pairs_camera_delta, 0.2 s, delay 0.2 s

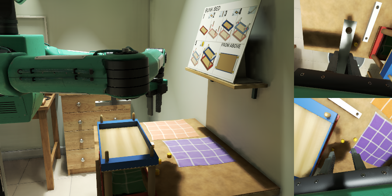R 29 50 962, -1 97 26, 63 -20 75, 41. L -158 16 1156, -1 96 27, 21 26 -94, 23. Base. Camera 518, 0 -96 -26

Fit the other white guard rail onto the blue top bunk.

R: position x=-3 y=-3 z=+36 rotation rx=+0.4 ry=-13.7 rz=-3.5 grip=+3 | L: position x=+0 y=+0 z=+0 grip=-10
